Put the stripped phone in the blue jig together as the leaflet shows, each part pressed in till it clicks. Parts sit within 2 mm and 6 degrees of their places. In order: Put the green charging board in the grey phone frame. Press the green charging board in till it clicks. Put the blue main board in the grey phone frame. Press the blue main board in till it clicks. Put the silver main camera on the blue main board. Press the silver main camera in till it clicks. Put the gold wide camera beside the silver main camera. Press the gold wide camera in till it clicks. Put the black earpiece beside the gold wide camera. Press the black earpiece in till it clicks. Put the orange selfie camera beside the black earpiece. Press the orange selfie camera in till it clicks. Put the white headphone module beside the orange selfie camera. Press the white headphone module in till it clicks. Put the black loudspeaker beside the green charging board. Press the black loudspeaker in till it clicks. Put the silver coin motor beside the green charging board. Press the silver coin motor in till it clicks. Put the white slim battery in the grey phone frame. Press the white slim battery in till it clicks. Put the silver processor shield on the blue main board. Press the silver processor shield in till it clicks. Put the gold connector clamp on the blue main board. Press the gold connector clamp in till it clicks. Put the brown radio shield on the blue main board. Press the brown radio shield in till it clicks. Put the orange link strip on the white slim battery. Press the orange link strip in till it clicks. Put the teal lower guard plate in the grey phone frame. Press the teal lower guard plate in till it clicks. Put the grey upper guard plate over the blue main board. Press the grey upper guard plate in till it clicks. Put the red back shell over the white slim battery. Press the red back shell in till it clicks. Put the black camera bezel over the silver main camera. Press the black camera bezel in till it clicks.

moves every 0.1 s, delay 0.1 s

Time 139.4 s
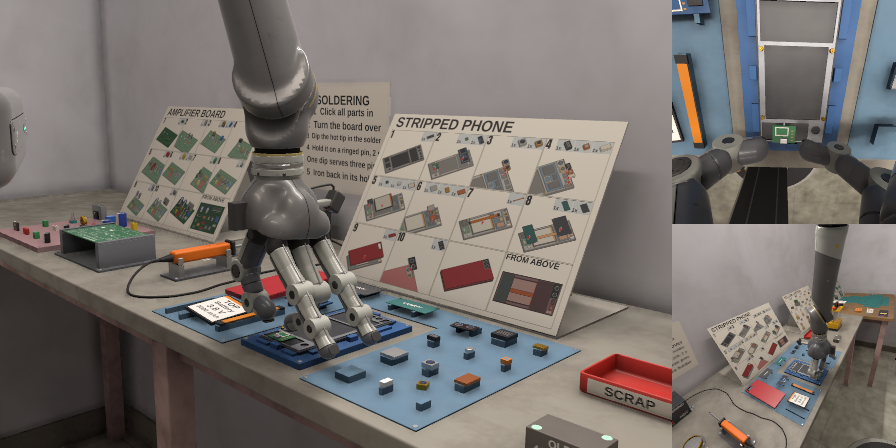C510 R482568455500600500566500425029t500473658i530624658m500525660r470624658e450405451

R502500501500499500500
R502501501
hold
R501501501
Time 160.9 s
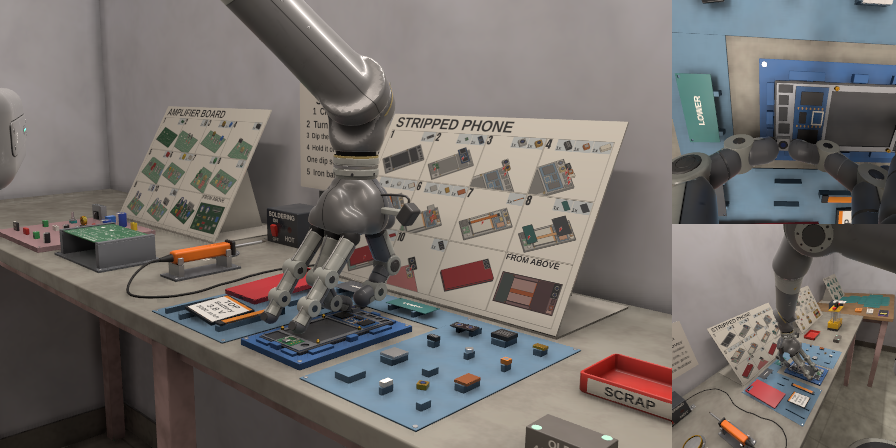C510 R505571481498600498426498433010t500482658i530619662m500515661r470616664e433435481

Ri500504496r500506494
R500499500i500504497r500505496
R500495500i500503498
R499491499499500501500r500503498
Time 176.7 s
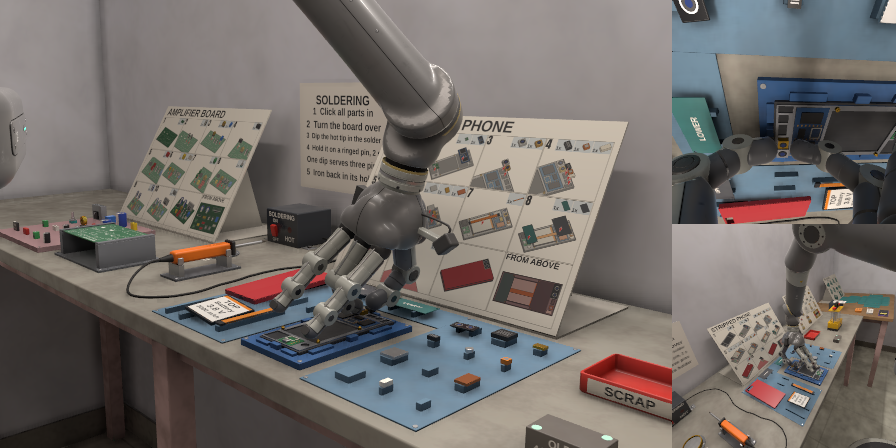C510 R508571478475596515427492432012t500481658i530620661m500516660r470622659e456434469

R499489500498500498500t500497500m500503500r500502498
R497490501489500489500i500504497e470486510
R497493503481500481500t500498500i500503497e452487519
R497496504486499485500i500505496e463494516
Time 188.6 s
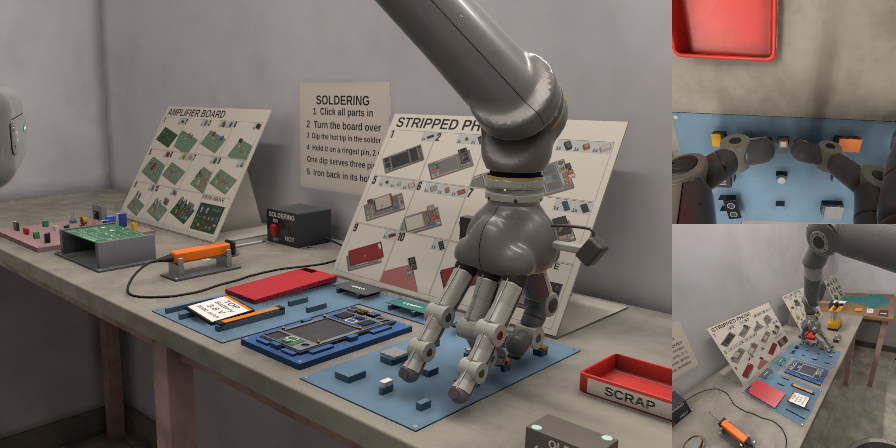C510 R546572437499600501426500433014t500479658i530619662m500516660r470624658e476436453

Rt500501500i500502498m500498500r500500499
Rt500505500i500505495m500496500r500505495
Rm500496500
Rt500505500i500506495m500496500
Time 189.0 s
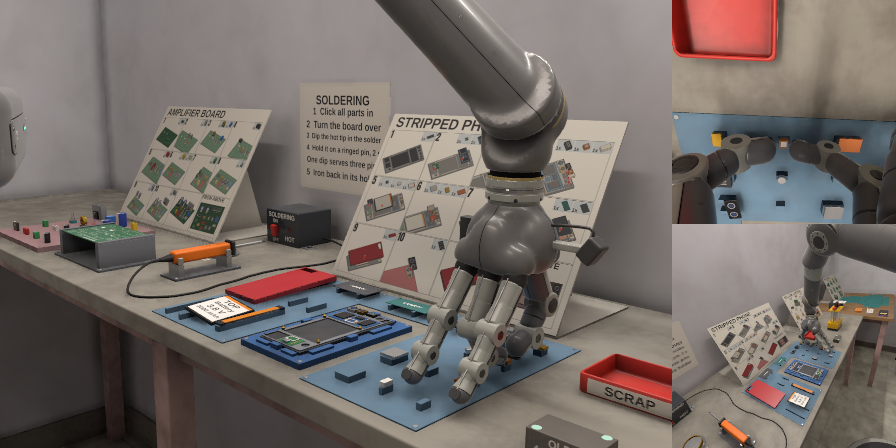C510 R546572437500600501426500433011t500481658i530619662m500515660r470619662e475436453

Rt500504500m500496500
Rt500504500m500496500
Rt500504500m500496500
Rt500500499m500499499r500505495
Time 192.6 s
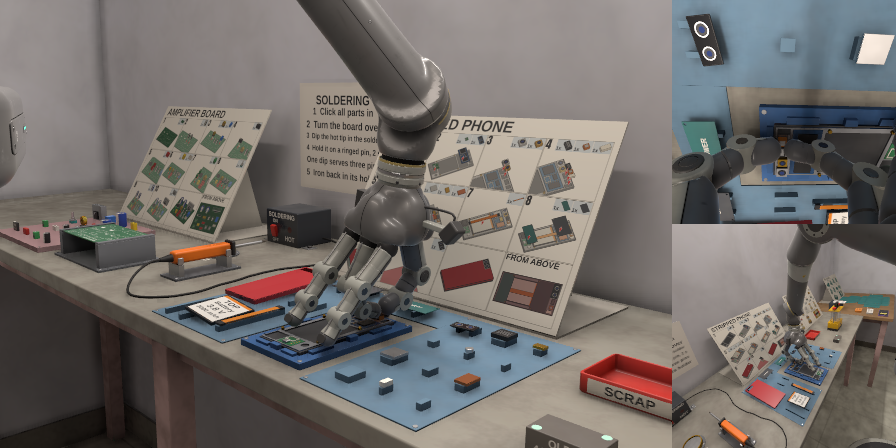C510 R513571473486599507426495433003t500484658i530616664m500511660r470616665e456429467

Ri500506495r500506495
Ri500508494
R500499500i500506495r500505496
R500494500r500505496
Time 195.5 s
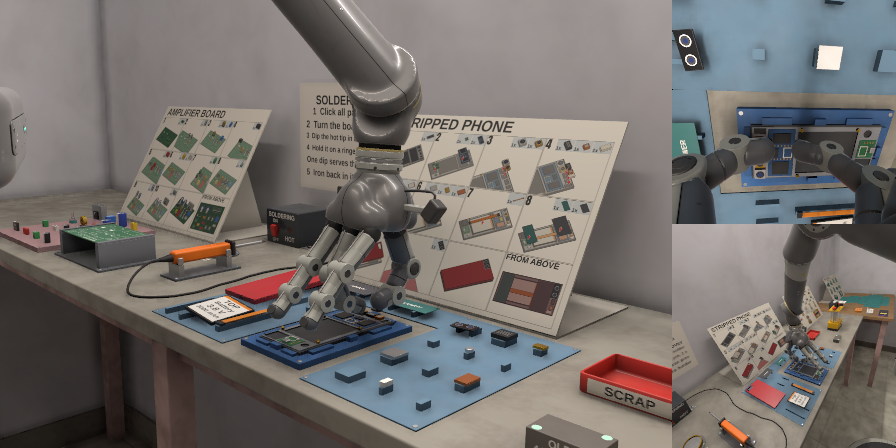C510 R509567466493600494426491433016t500479657i530623659m500518660r470621660e446427472

R504494453502500498500r500503497
R503496447502500497500r500501499
R503498444502500497500
R503501446502500498500
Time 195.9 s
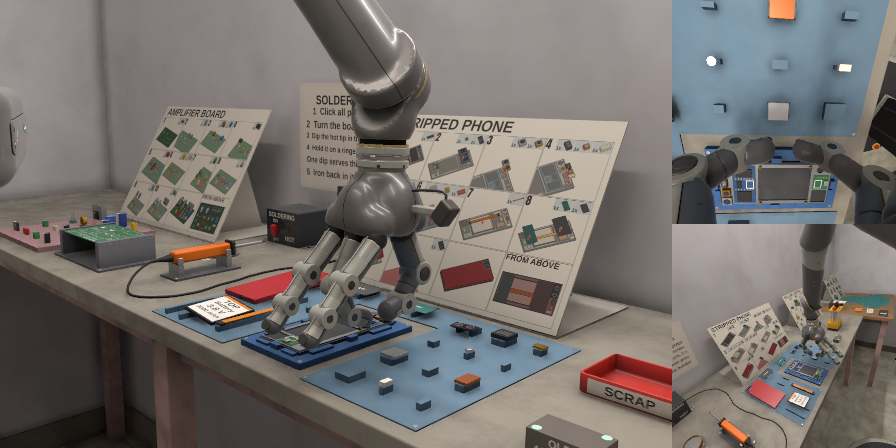C510 R510565445497600497426495433016t500479658i530625657m500519660r470625657e452419463

R503504450502500498500
R502507460501500498500
R501509471
R501507486500500499500
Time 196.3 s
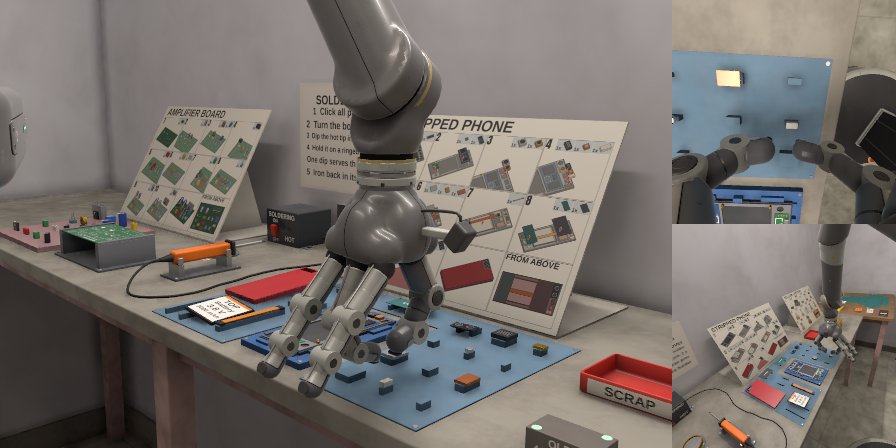C510 R511567425500600499426499432016t500479658i530625657m500519660r470625657e463415450

R501502496
hold
hold
R500506500m500499500
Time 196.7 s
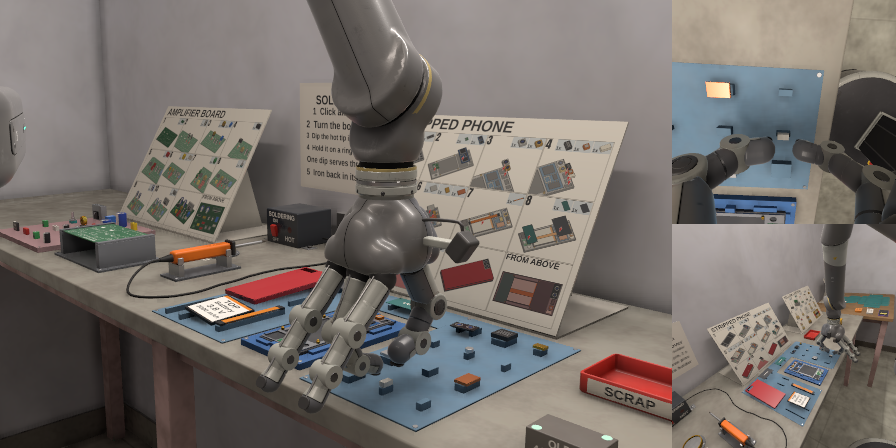C510 R512568423501600499426500432016t500479658i530625657m500519660r470625657e466415447

R499510500501499501500t500501500i500497503m500498499r500497502
R499509500t500502500i500501500m500498500r500499500
R500506500i500498502m500498499r500498501
Ri500497502r500497503
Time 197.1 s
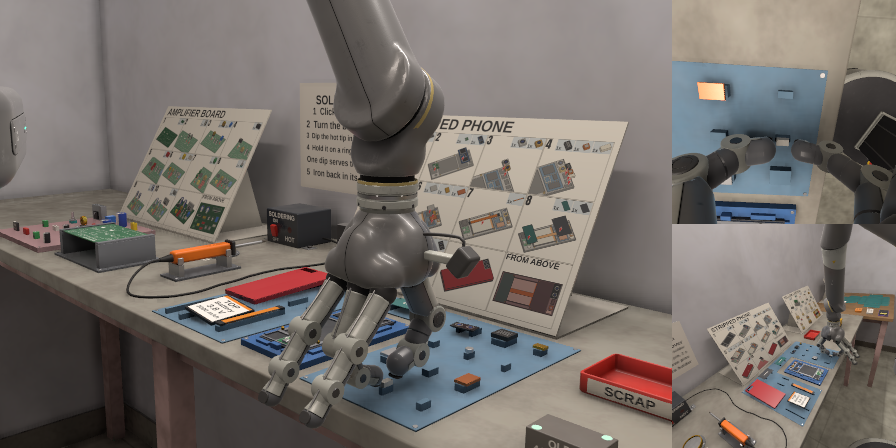C510 R511572423500600500427500432014t500480658i530625657m500517660r470622658e468417446

Ri500500499m500500501r500502499
Ri500504496m500500501
Rt500505500i500506495m500496500
Rm500495500
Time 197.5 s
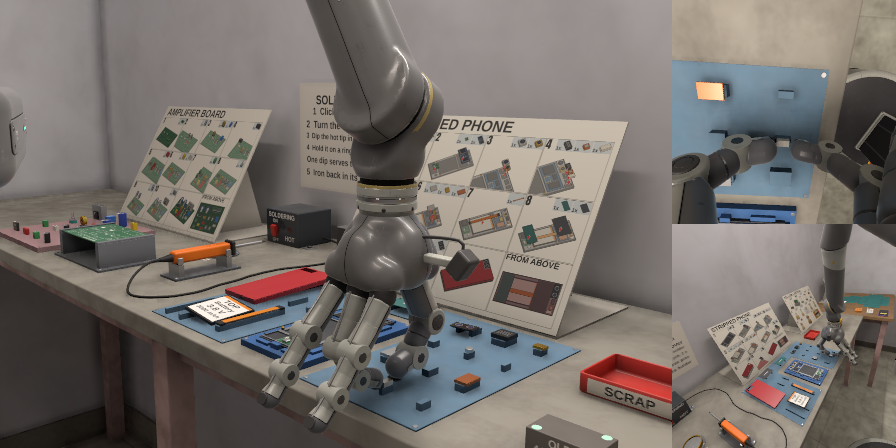C510 R511572423500600500427500432013t500481658i530620661m500517660r470624657e468417446

Rt500505500m500495500
Rt500504500m500495500
Rt500500499m500498499r500499501
Ri500498502m500498498r500497502
Ri500497503r500496503
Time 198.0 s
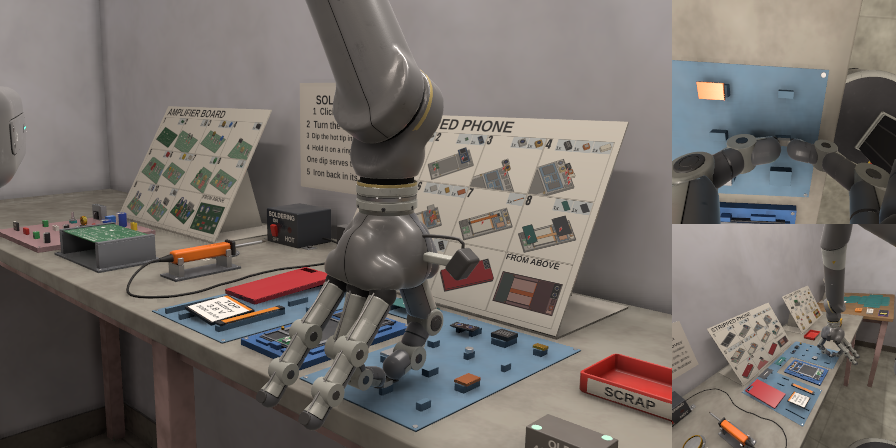C510 R511572423500600500427500432005t500485659i530624657m500513661r470625657e468417446

Ri500496503r500496503
Rr500495504
Rt500501499i500498502r500495504
Ri500496503
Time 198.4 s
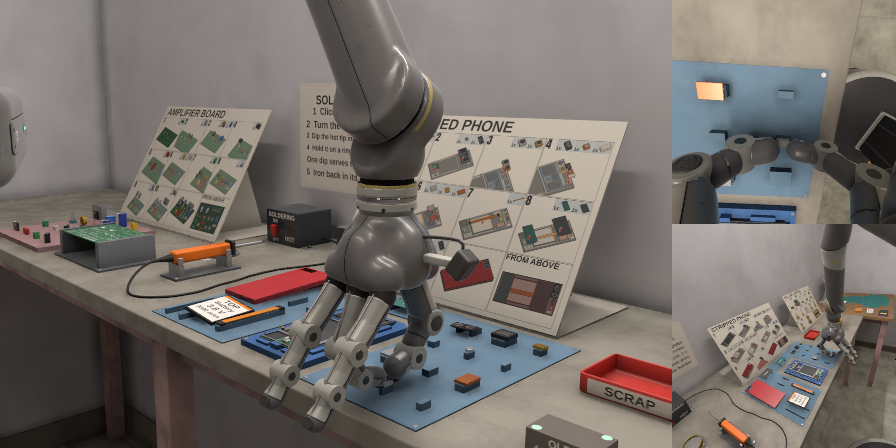C510 R511572423500600500427500432006t500483658i530620661m500513660r470620660e468417446

R500498500
R500493500
R501490507
R501489518
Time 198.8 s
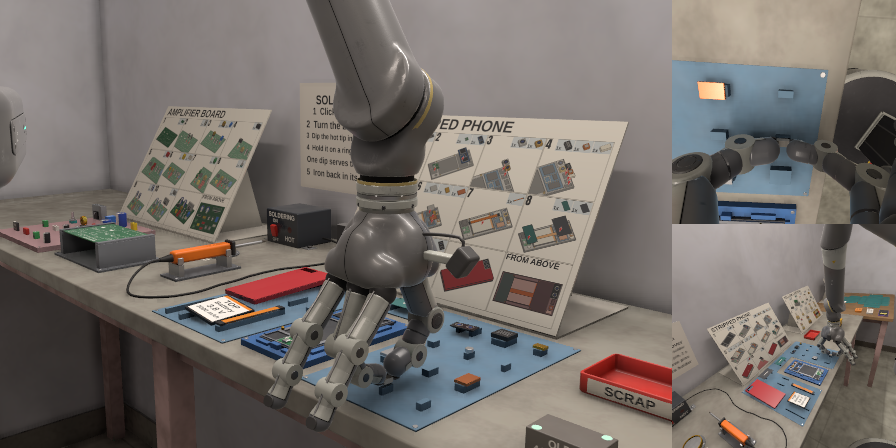C510 R511571423500600500427500432006t500484658i530616664m500513660r470616664e468416446

R502490532499500500500
R502492544499500501500
R503495551499500501500
R503498556
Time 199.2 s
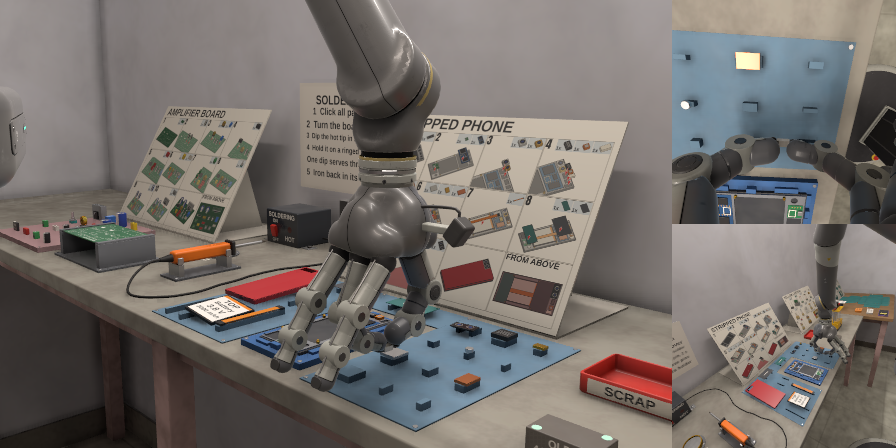C510 R512566436499600500427499432006t500484658i530616664m500513660r470616664e459416455

R503500556499500501500
R503502554
R503506546
R502510535
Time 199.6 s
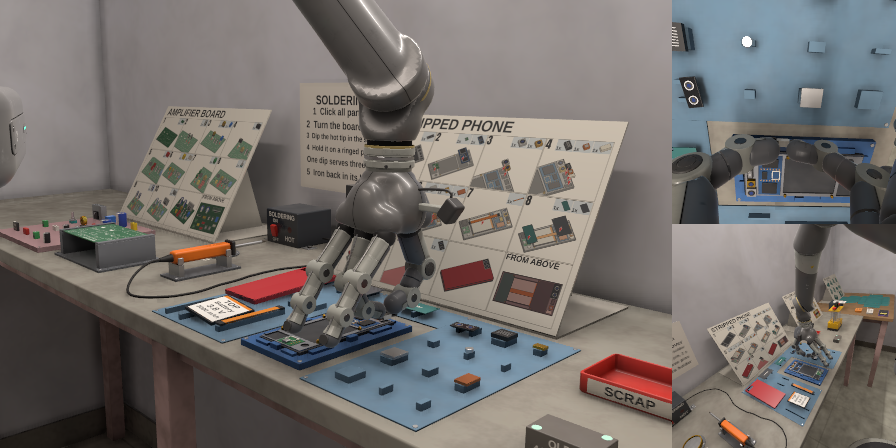C510 R514566460498600498427497432006t500484658i530616664m500513660r470616664e450423467

R501508522
R501504509
R500501502
hold
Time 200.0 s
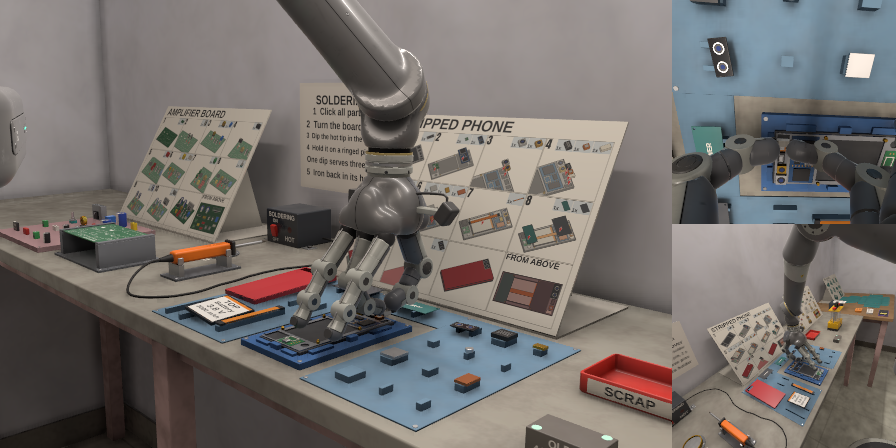C510 R515569471498600498427497432006t500484658i530616664m500513660r470616664e448428472

hold
R500503500
R499505500500499500500
R500504500
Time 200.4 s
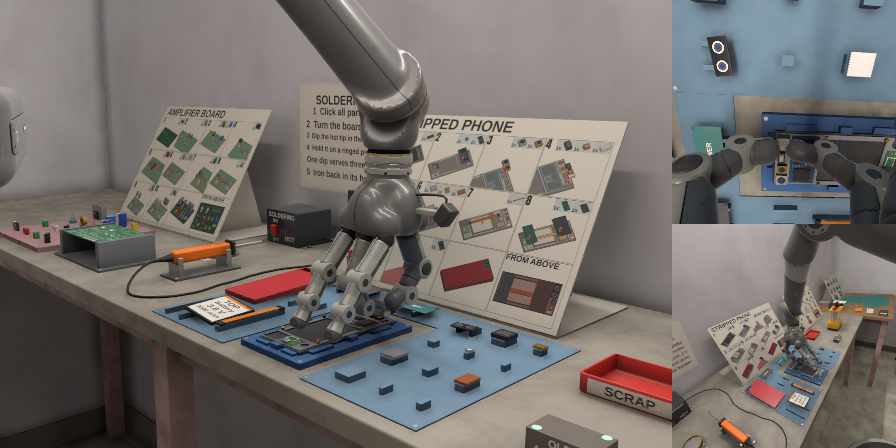C510 R514570471498600498427498432006t500484658i530616664m500513660r470616664e448429472

R500502499t500501500
R500501499m500499500
Rt500499500m500501500
Rt500497500m500503500
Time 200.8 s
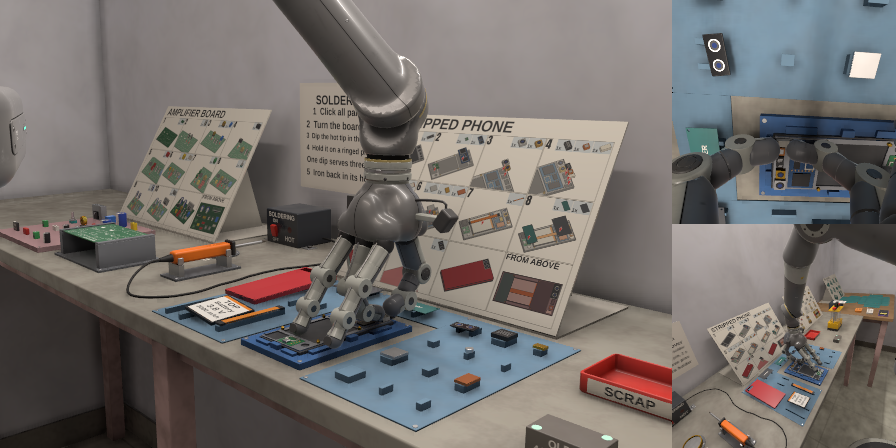C510 R514571471498600498427497431006t500484658i530616664m500513660r470616664e449429472

hold
Rt500498500i500504497m500503500r500503497
R500499500i500506495r500506495
R500495500i500507495r500507495
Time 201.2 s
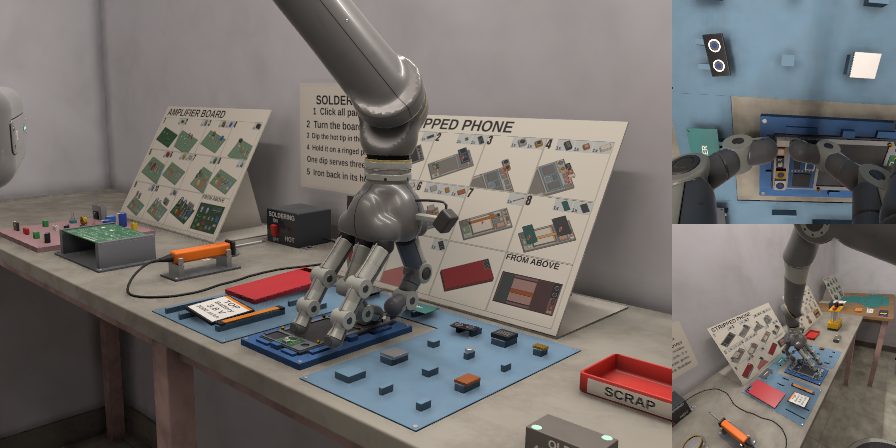C510 R514571471498600498427497431011t500481658i530617664m500515660r470616664e449429472

R499491499499500501500i500505496r500505496
R494494494497500503500i500503497r500503498
R490500489495500505500
R492505492496500504500i500501499r500504496
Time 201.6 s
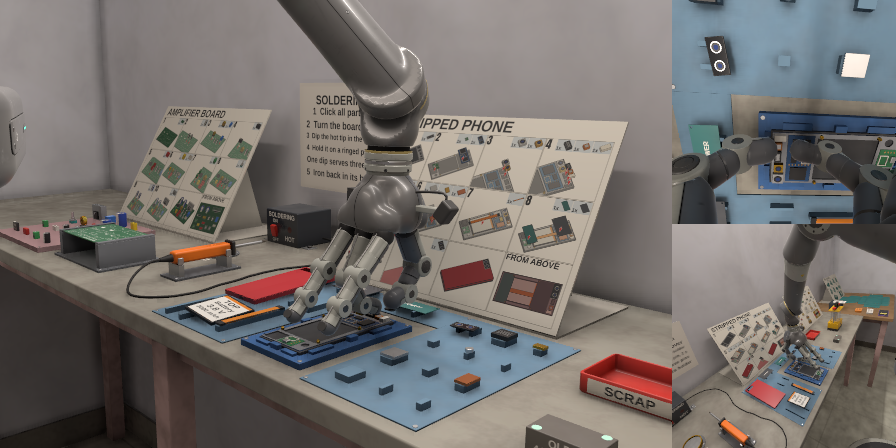C510 R514569470497600497427496431012t500481658i530623658m500516660r470623659e448428472

R498509497r500503497
R500511500
R500512500r500503497
R499511499
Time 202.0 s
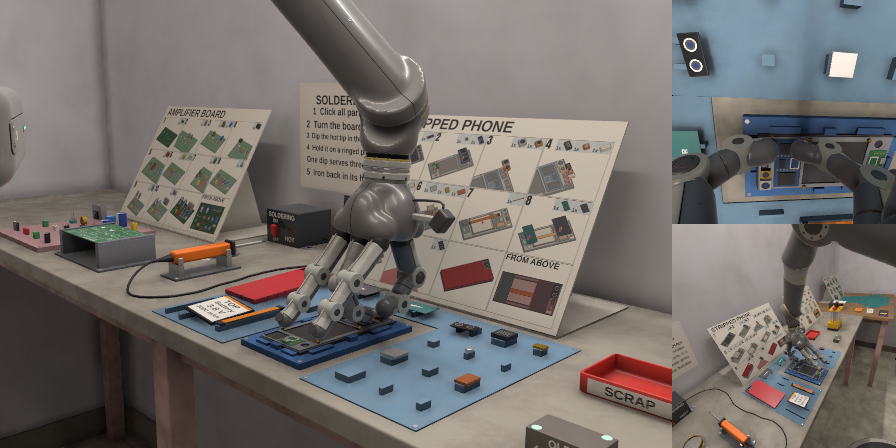C510 R511571468493600493428490432010t500483655i530625657m500516660r470622659e448431473

R498509498t500497505
hold
Rt500496507m500500501
Rt500495507
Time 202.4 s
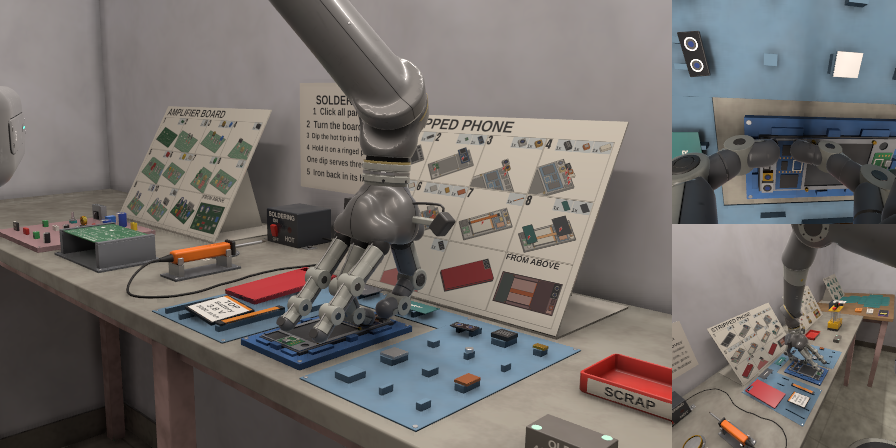C510 R512572468494600494428491432009t500484654i530625657m500516659r470622659e449431473

Rt500494508
R498504497t500486508m500508501
R498494498t500484508m500509501
R505488497t500483507m500506500
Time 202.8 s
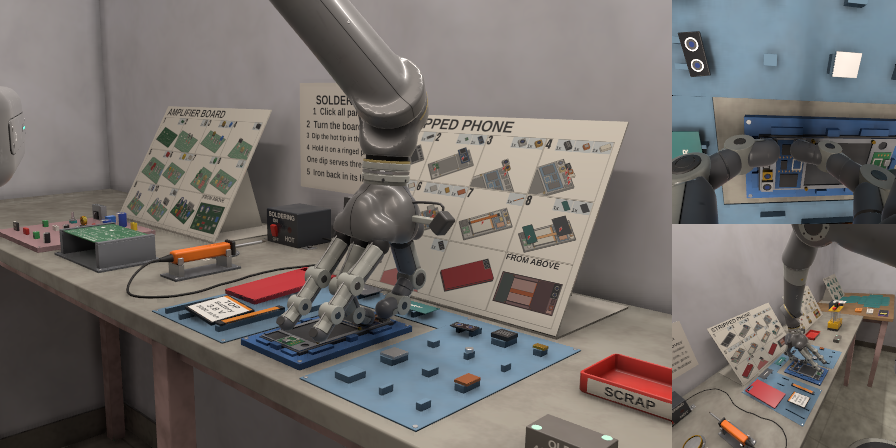C510 R511571468493600494428491432011t500483656i530624657m500518660r470622659e448431473

R519487495500500500500t500487504
R534490491502501499500t500500498
R547493488503501498500t500506496m500499500
R554497487503501497500
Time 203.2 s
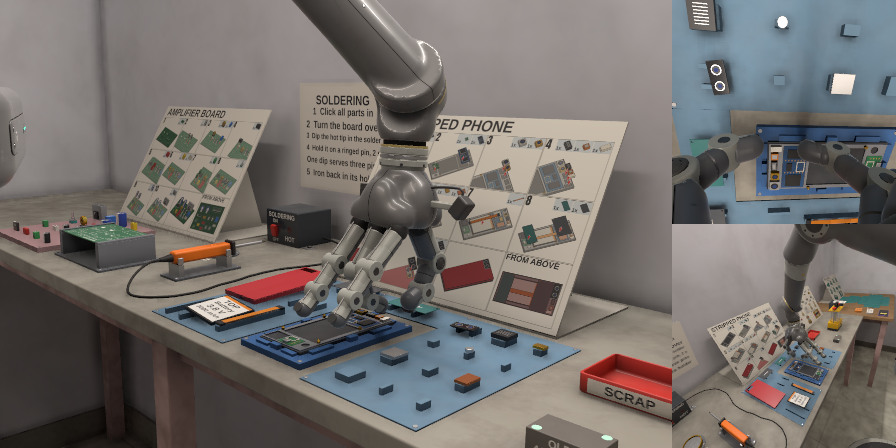C510 R517567466494600494427491432033t500467662i530624657m500524660r470622659e452430470

R556500487503500497500
R551504488503500497500
R541508490503501497500
R527508493
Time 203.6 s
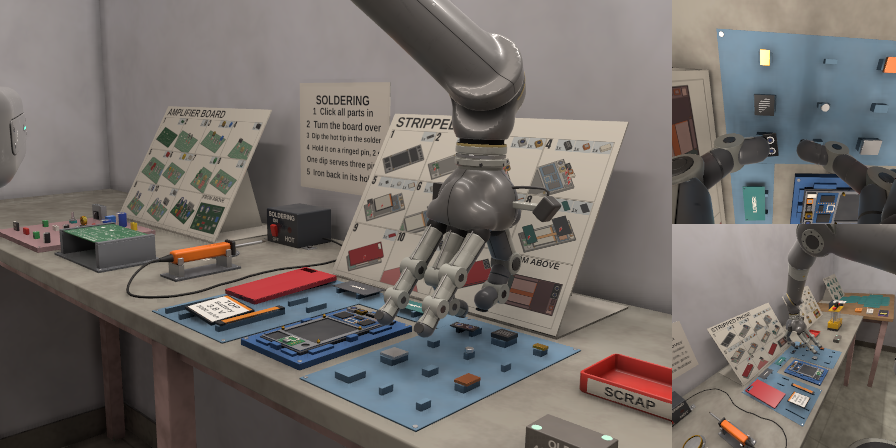C510 R543566460497600498426497432026t500474658i530624657m500523660r470622659e466437463

R511504497501500498500
R502501500
hold
hold
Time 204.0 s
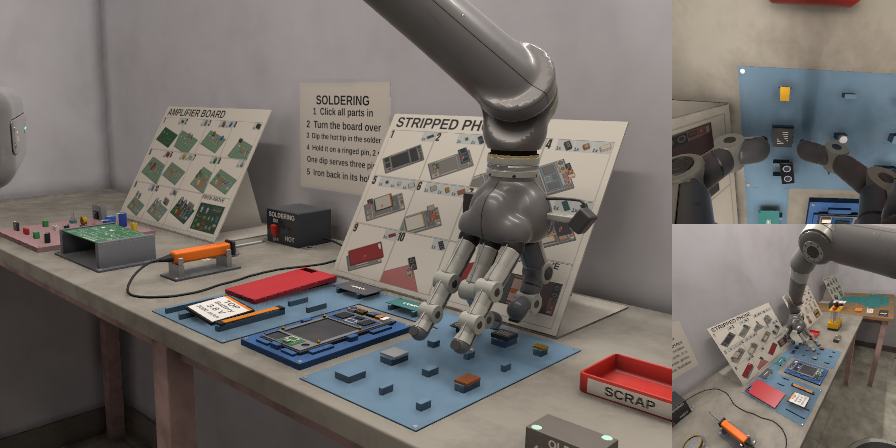C510 R550569458499600500426500432026t500474658i530624657m500523660r470622659e471441461

R500505500t500499499m500498499r500502498
R500509501t500500499i500497503r500500499
R500509501t500499499i500501500r500503498
R500506500t500501499i500497503m500498499r500502498
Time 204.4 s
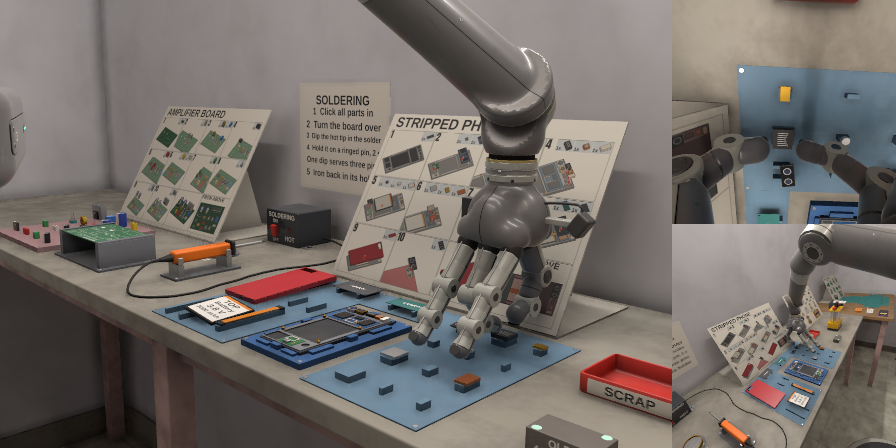C510 R550570458500600500426500432025t500474658i530624657m500522660r470621660e471442461

R500503500t500503500i500501499m500500501r500505495
R500501500t500501500i500499500m500499500r500503497
Rt500501500i500499501m500499500r500502499
Ri500502498r500505496
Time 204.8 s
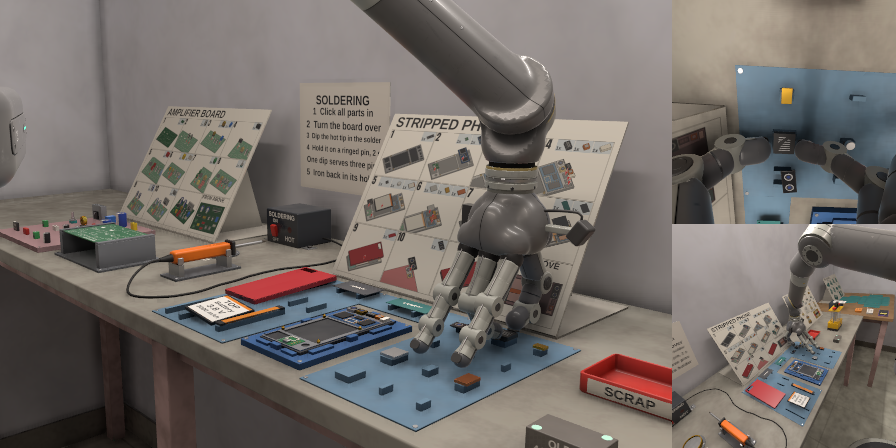C510 R550572458500600500426500432023t500475657i530623659m500521660r470620661e472443461

Rt500501500i500502498m500498500r500502498
Rt500505500i500504496m500496500r500503497
Rm500496500r500502498
Rt500505500m500496500
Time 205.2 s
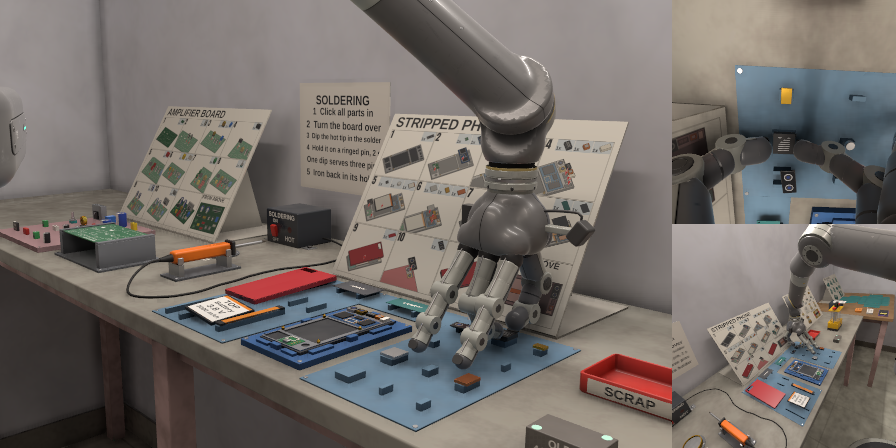C510 R550572458500600500426500433020t500476657i530620661m500519660r470623659e472443461

Rt500504500m500496500
Rt500500499i500504496m500498499r500499501
Ri500502498r500496504
Ri500501499r500494505
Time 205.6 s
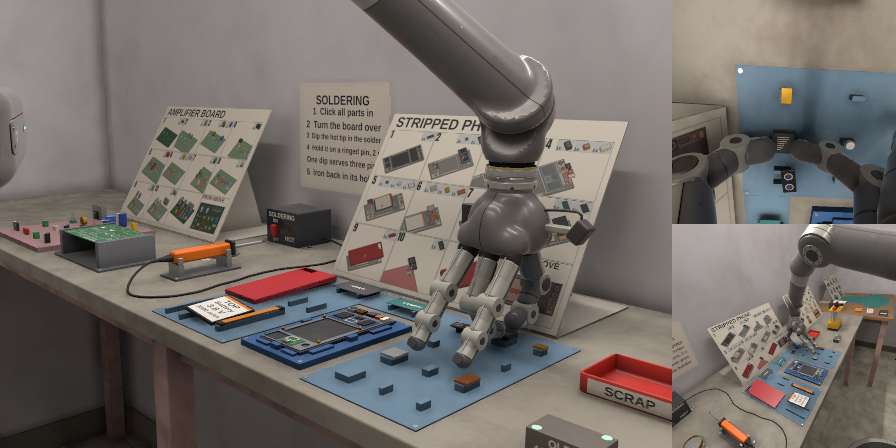C510 R550572458500600500426500433014t500479658i530620661m500517660r470624657e472443461

Ri500501499
hold
Rt500502500i500502498r500497502
hold
R500499500
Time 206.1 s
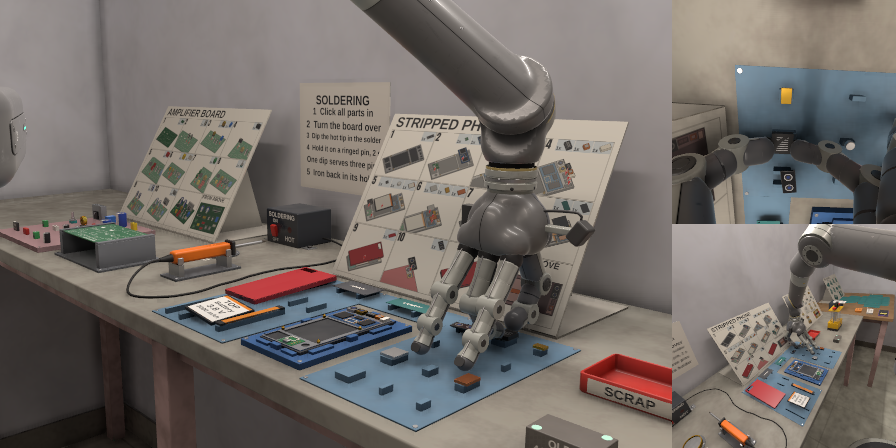C510 R550572458500600500426500433015t500478657i530616664m500516660r470617663e472443461

R500496500
R497492500
R486489500
R473488499
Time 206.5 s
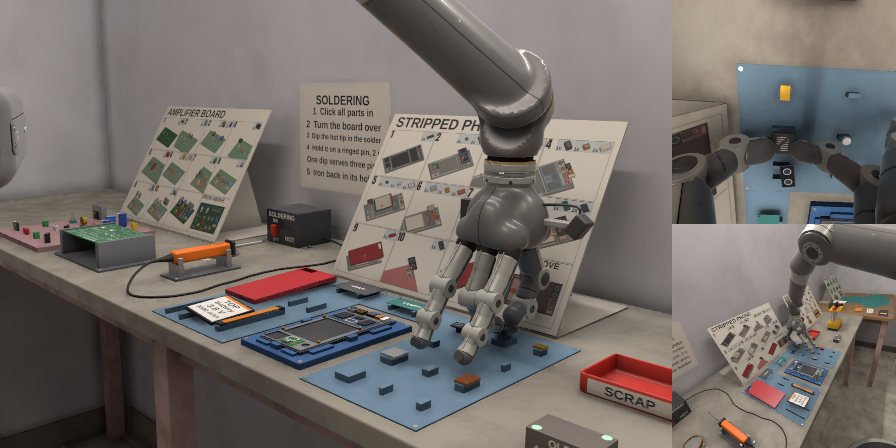C510 R549570458500600500426500433014t500479658i530615665m500517660r470616664e471441461

R458489499
R447491499
R438494499
R433496500
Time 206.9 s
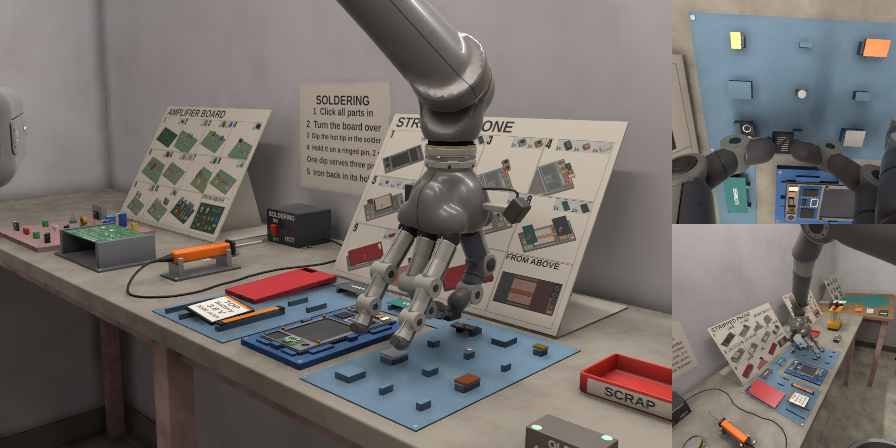C510 R529565458500600501426501433014t500479658i530615665m500517660r470616664e461429464

R432498499
R433501499
R436504499
R443506499
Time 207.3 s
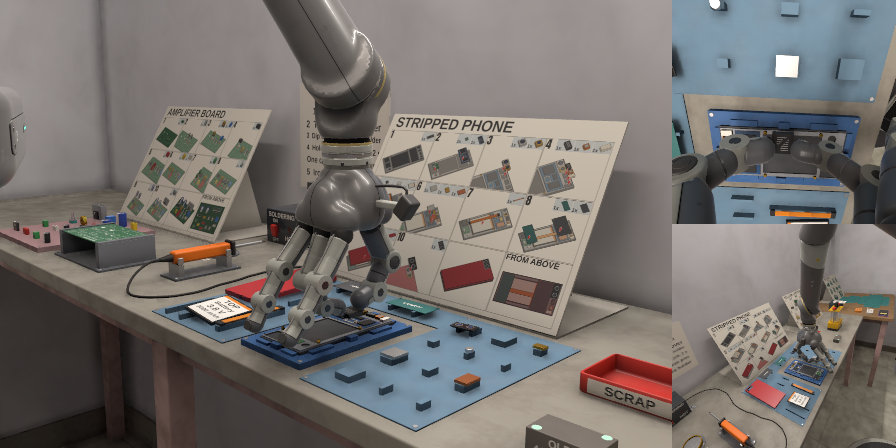C510 R499565458501600501426501433014t500479658i530615665m500517660r470616664e445415464

R455509499
R468511499
R483508499
hold
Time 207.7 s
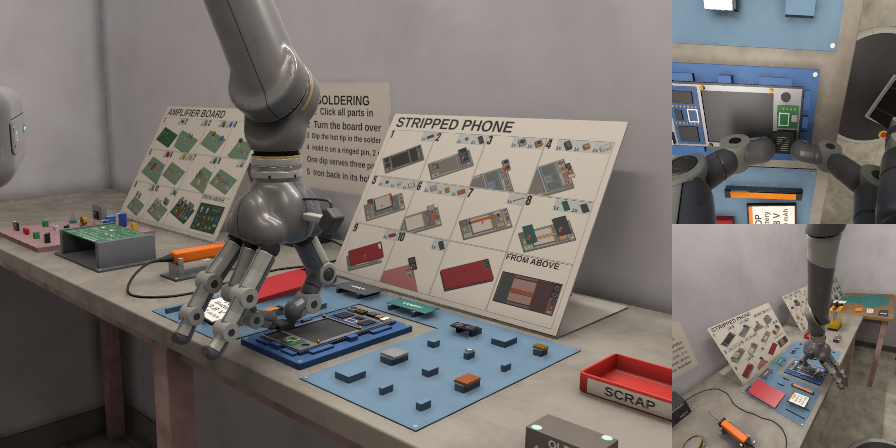C510 R481569458500600500426500433014t500479658i530615665m500517660r470616664e438411464

R500500500
hold
hold
R499503501
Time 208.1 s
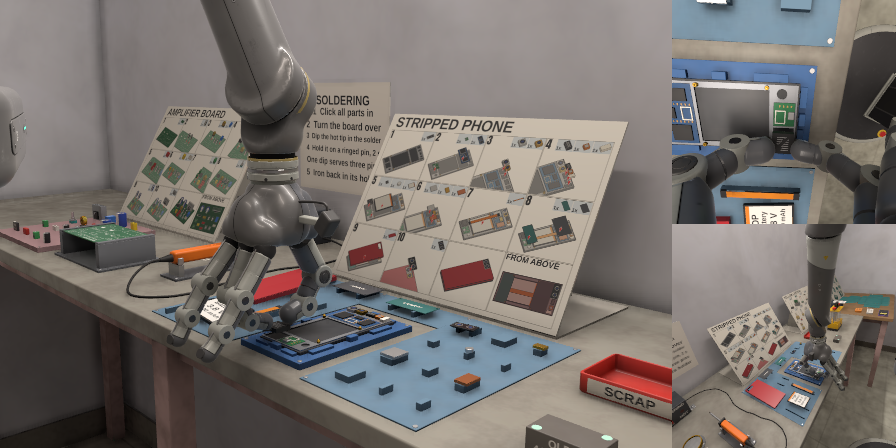C510 R481569458500600500426500433014t500479658i530615665m500517660r470616664e438411464

R499506501
R499505501
R500503500i500503497m500498500
R500501500500499500500t500501500i500501499m500499500
